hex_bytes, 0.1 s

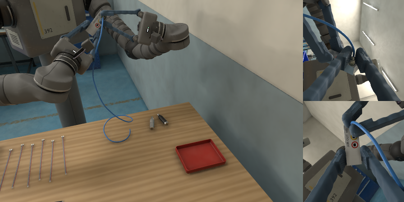R -192 202 665, 20 -25 95, 76 65 1, 27. L -146 163 667, -96 -27 -13, 23 -95 23, 6. Camera 1397, 1 59 81, 100 -1 0

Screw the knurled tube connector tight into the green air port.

80080B8008187F87E2FF88038027FD7CD7FE7F7FFF
